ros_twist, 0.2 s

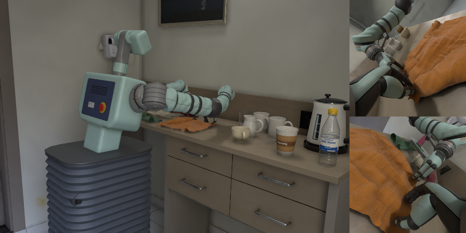R 646 -88 852, 0 0 -100, 3 100 0, 41, tips 12 12 104, 18 66 105, 3 67 105. L 629 23 869, 9 -10 -99, -4 99 -10, 0, tips 14 -40 104, 17 -51 105, 3 -43 106. Base. Camera -782 -1291 1259, 68 71 -20, 73 -69 2

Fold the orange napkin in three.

right_twist: {linear: {x: 0.000, y: 0.000, z: 0.000}, angular: {x: 0.00, y: 0.00, z: 0.00}}
right_gripper: {position: 0.035}
right_thumb: {thumb_x: 0.000, thumb_y: 0.026, thumb_z: 0.003}
right_index: {index_x: 0.000, index_y: -0.019, index_z: 0.001}
right_middle: {middle_x: 0.000, middle_y: -0.016, middle_z: 0.002}
left_twist: {linear: {x: 0.000, y: 0.000, z: 0.000}, angular: {x: 0.00, y: 0.00, z: 0.00}}
left_gripper: {position: 0.000}
left_thumb: {thumb_x: 0.000, thumb_y: 0.000, thumb_z: 0.000}
left_index: {index_x: 0.000, index_y: 0.000, index_z: 0.000}
left_middle: {middle_x: 0.000, middle_y: 0.000, middle_z: 0.000}
cmd_vel: {linear: {x: 0.000, y: 0.000}, angular: {z: 0.00}}
